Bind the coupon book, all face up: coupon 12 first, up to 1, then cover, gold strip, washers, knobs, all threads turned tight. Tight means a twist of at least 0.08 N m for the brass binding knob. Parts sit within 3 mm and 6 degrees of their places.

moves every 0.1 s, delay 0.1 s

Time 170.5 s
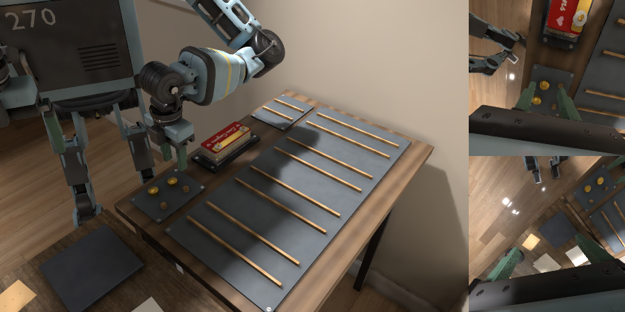C541 R411597362501600500595499532110e333550359 L460646408501600501575500434043e513601462

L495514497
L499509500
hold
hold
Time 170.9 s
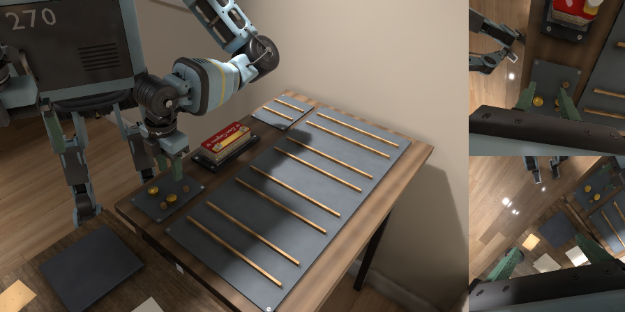C541 R411597362501600500595499532110e333550359 L458651408501600501575500434043e511603462

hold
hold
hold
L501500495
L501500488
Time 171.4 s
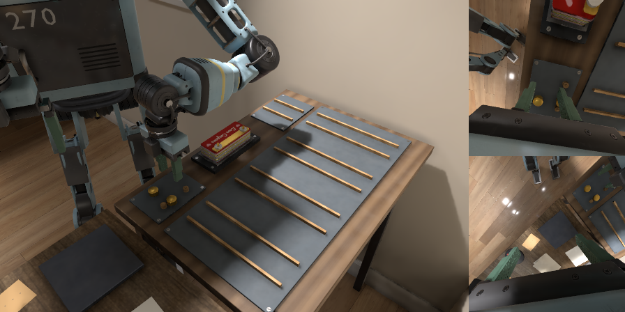C541 R411597362501600500595499532110e333551359 L459651407501600501575500433043e511603462

L502499479
L503500473
L503500474
L502500478
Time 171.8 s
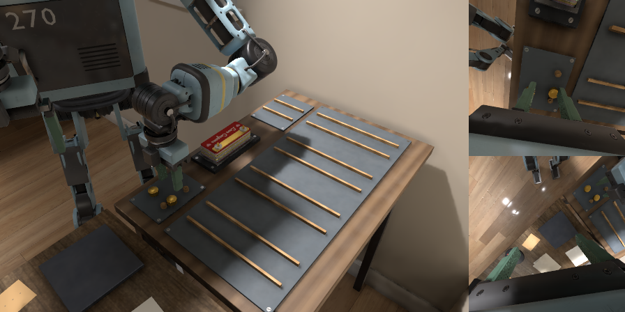C541 R411597362501600500595499532110e333551359 L460651397501600501575500434043e508602455

L502499485
L501500491
L500500496
hold
